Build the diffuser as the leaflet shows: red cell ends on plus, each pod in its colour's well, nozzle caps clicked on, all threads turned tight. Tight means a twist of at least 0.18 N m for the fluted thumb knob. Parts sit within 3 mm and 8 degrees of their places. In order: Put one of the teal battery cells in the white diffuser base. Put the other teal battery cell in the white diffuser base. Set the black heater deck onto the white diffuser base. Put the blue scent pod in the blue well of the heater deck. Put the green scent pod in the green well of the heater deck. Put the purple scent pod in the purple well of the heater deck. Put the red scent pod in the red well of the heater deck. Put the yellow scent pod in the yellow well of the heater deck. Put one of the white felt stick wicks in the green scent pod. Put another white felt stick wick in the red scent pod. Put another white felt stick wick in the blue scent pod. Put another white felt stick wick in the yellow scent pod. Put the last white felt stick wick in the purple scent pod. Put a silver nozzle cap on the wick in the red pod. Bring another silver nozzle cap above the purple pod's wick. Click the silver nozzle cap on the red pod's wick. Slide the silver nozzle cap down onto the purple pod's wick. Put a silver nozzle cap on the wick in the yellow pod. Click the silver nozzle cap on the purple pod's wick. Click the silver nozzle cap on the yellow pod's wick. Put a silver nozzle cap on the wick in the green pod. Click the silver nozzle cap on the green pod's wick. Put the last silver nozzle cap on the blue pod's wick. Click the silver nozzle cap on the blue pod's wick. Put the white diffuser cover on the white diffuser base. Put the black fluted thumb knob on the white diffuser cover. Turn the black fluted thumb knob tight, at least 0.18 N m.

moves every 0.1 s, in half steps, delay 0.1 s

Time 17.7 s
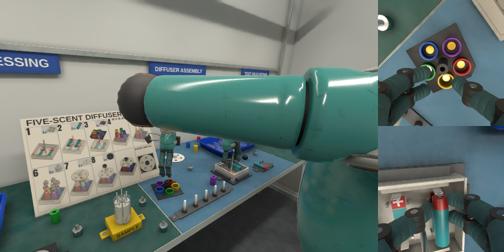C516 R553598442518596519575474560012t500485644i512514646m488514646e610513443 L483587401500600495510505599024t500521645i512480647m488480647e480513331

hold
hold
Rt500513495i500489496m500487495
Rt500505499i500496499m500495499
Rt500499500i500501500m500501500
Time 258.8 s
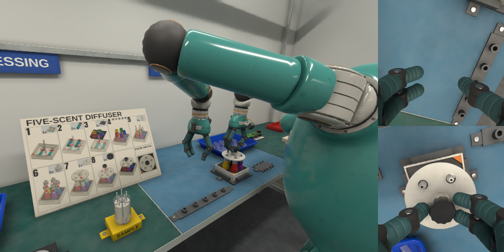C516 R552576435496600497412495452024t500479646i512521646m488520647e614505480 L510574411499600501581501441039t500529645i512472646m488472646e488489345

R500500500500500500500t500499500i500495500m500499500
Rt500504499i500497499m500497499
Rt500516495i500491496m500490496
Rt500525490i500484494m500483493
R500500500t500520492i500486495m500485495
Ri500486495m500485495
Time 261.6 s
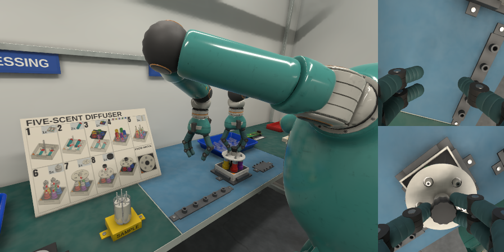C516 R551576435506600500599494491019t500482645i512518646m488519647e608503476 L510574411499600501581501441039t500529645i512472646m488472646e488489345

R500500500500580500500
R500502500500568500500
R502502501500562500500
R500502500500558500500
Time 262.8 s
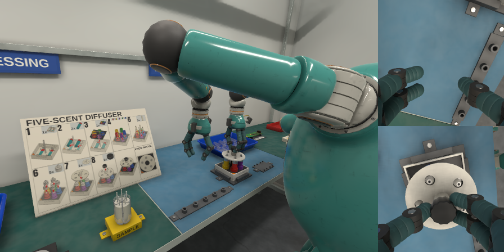C516 R551576435503600495544494410019t500482645i512518646m488518647e610501478 L510574411499600501581501441039t500529645i512472646m488472646e488489345

R498502499500522500500
R498502499500520500500
R498502499500520500500
R501502498500524500500
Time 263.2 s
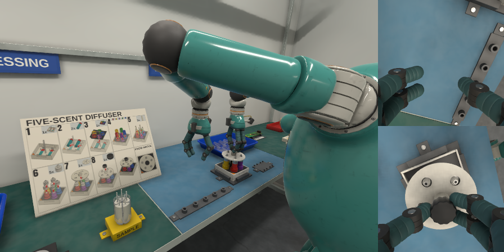C516 R551576435502600495529494405019t500482645i512518646m488518647e611501478 L510574411499600501581501441039t500529645i512472646m488472646e488489345

R501502498500538500500
R501502498501548498500
R499502497500534500500
R498502499500514500500
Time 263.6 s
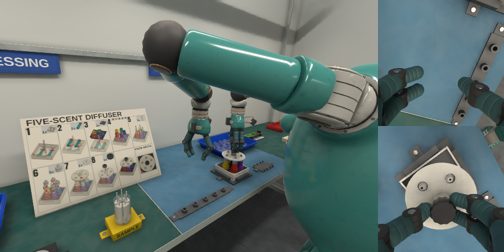C516 R551576435501600495502495400019t500482645i512518646m488518647e611500479 L510574411499600501581501441039t500529645i512472646m488472646e488489345

hold
hold
R500500500
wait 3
Rt500521490i500483493m500481492
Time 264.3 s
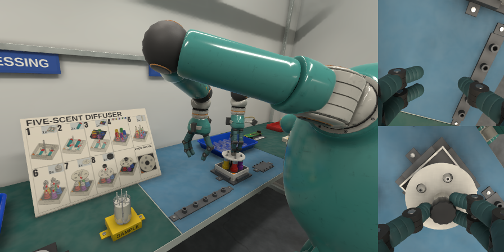C516 R551576435500600494500494400019t500481645i512518646m488519647e611500479 L510574411499600501581501441039t500529645i512472646m488472646e488489345

Rt500509497i500493498m500492498
Rt500499500i500501500m500501500
Rt500498500i500502500m500502500
Rt500498500i500503500m500503500
Rt500497500i500504500m500503500
Rt500496500i500505500m500504500
Rt500496500
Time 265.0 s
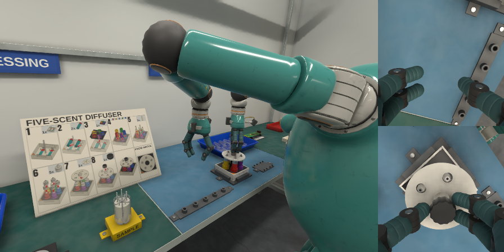C516 R551576435500600494499494400027t500478645i512522647m488522647e611500479 L510574411499600501581501441039t500529645i512472646m488472646e488489345

Ri500502500
hold
hold
R500484500
R500462500t500498500i500502500m500502500
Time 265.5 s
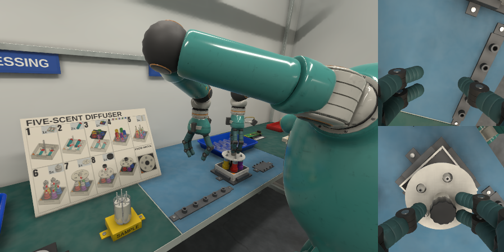C516 R551576435501600494499494400033t500474645i512524647m488525647e612500479 L510574411499600501581501441039t500529645i512472646m488472646e488489345

R517450510t500494500i500506500m500506500
R541448522
R563458535503500499500
R580470545504500500500
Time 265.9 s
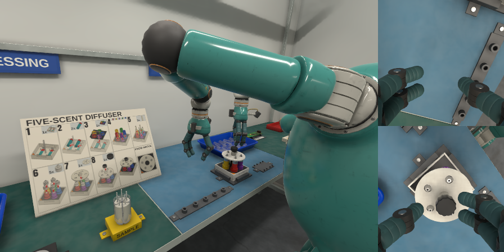C516 R557565438500600495499495400043t500469645i512529647m488530647e620493483 L510574411499600501581501441039t500529645i512472646m488472646e488489345

R588478548504500500500
R590484549504500500500
R580492545504500498500
R566494537504500498500
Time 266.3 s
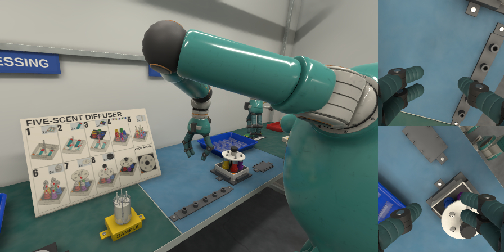C516 R577561449499600498499498400045t500469645i512530647m488531647e641489490 L510574411499600501581501441039t500529645i512472646m488472646e488489345

R541498522
R515500509
hold
hold
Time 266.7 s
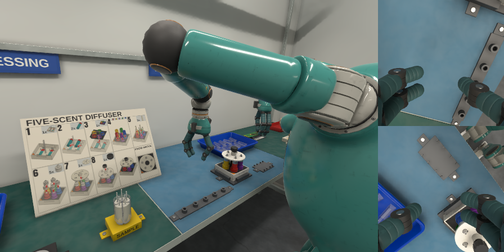C516 R584560453500600500499500400045t500468645i512530647m488531647e647489491 L510574411499600501581501441039t500529645i512472646m488472646e488489345

R498500499
hold
hold
hold
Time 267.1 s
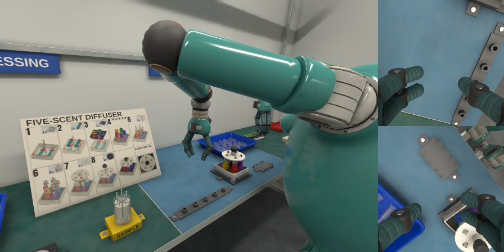C516 R584560453500600500499500400045t500468645i512530647m488531647e646489491 L510574411499600501581501441039t500529645i512472646m488472646e488489345

hold
hold
hold
hold
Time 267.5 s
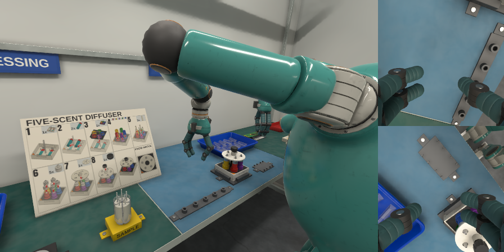C516 R584560453500600500499500400045t500468645i512530647m488531647e646488491 L510574411499600501581501441039t500529645i512472646m488472646e488489345

hold
hold
hold
hold
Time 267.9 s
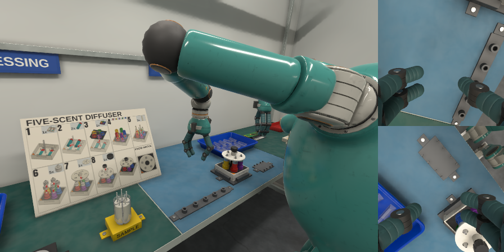C516 R584560453500600500499500400045t500468645i512530647m488531647e646488491 L510574411499600501581501441039t500529645i512472646m488472646e488489345

done
